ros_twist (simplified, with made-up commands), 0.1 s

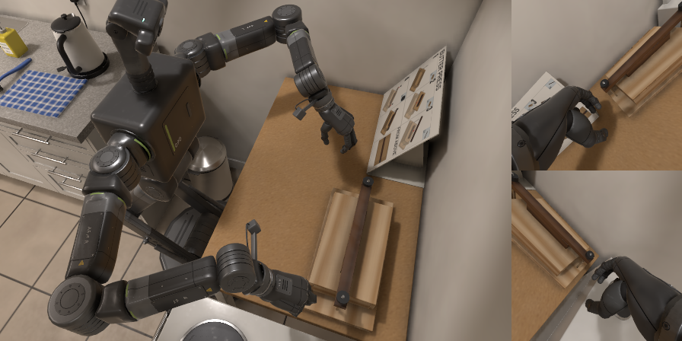R 504 -339 201, 0 0 -100, 98 21 0, 40, tips 15 19 124, 24 74 126, 6 75 125, -10 40 64, -22 40 57. L 505 138 201, 0 0 -100, -98 20 0, 40, tips 15 -19 124, 24 -75 125, 6 -74 126, -10 -40 66, -21 -39 59. Base. Camera 561 -573 1045, -25 53 -81, 94 34 -6

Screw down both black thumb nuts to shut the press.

right_twist: {linear: {x: 0.000, y: 0.000, z: 0.000}, angular: {x: 0.00, y: 0.00, z: 0.00}}
right_gripper: {position: 0.040}
right_thumb: {thumb_x: 0.000, thumb_y: 0.000, thumb_z: 0.000}
right_index: {index_x: 0.000, index_y: 0.000, index_z: 0.000}
right_middle: {middle_x: 0.000, middle_y: 0.000, middle_z: 0.000}
right_ring: {ring_x: 0.000, ring_y: 0.000, ring_z: 0.000}
right_little: {little_x: -0.003, little_y: -0.001, little_z: 0.015}
left_twist: {linear: {x: 0.000, y: 0.000, z: 0.000}, angular: {x: 0.00, y: 0.00, z: 0.00}}
left_gripper: {position: 0.040}
left_thumb: {thumb_x: 0.000, thumb_y: 0.000, thumb_z: 0.000}
left_index: {index_x: 0.000, index_y: 0.000, index_z: 0.000}
left_middle: {middle_x: 0.000, middle_y: 0.000, middle_z: 0.000}
left_ring: {ring_x: 0.000, ring_y: 0.000, ring_z: 0.000}
left_little: {little_x: 0.000, little_y: 0.000, little_z: 0.000}
cmd_vel: {linear: {x: 0.000, y: 0.000}, angular: {z: 0.00}}
